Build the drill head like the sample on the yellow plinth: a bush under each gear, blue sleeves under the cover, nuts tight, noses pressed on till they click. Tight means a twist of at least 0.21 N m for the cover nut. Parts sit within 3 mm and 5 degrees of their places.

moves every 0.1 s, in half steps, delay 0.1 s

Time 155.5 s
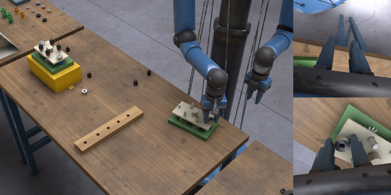C543 R571788522500600500401500490030e546736597 L618777543500600500572500431031e661731608

hold
hold
hold
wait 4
R500498500500546500500
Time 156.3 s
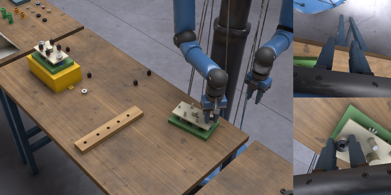C543 R571788522500600500401500487026e546736597 L618777543500600500572500431031e661731608

R500498500500592500500
R500498500500608500500
R500498500500610500500
R500498500500610500500
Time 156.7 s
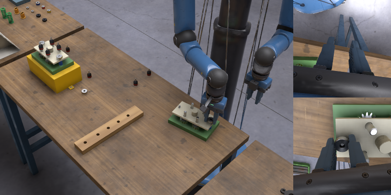C543 R571788522500600500414500550026e546736597 L618777543500600500572500431031e661731608

R500498500500610500500
R500498500500608500500
R500498500500608500500
R500498500500610500500
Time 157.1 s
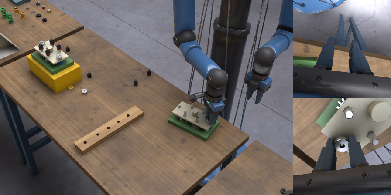C543 R571788522500600500479500598026e546736598 L618777543500600500572500431031e661731608

R500498500500610500500
R500498500500608500500
R500498500500608500500
R500498500500610500500
